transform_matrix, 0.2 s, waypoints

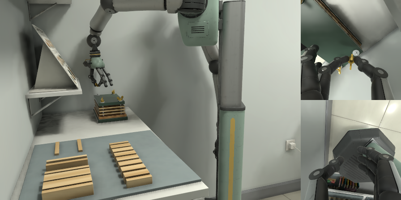R -98 -229 511, 1 0 -100, -71 71 -1, 31, tips 0 -25 145, 23 23 146, 0 24 147, -23 23 146. L 596 -17 1032, -2 0 -100, 94 -34 -1, 9, tips 0 15 145, 23 -79 145, 0 -11 146, -23 -78 145. Base. Camera 32 1357 1236, 19 -96 -21, -98 -19 -3
right matrix: -0.708 -0.706 0.013 -0.098 -0.706 0.708 0.000 -0.229 -0.009 -0.009 -1.000 0.511; gripper: 0.031; thumb: 0.000 -0.025 0.145; index: 0.023 0.023 0.146; middle: 0.000 0.024 0.147; ring: -0.023 0.023 0.146
left matrix: 0.344 0.939 -0.016 0.596 0.939 -0.344 -0.002 -0.017 -0.008 -0.014 -1.000 1.032; gripper: 0.009; thumb: 0.000 0.015 0.145; index: 0.023 -0.079 0.145; middle: 0.000 -0.011 0.146; ring: -0.023 -0.078 0.145
base: 0.000 0.000 0.000

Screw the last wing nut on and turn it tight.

right matrix: -0.708 -0.706 0.013 -0.098 -0.706 0.708 0.001 -0.229 -0.010 -0.009 -1.000 0.511; gripper: 0.030; thumb: 0.000 -0.026 0.145; index: 0.023 0.023 0.147; middle: 0.000 0.023 0.146; ring: -0.023 0.024 0.146
left matrix: 0.371 0.929 -0.002 0.607 0.929 -0.371 0.000 -0.036 -0.001 -0.002 -1.000 1.019; gripper: 0.000; thumb: 0.000 0.003 0.140; index: 0.023 -0.078 0.145; middle: 0.000 0.007 0.137; ring: -0.023 -0.079 0.145
base: 0.000 0.000 0.001
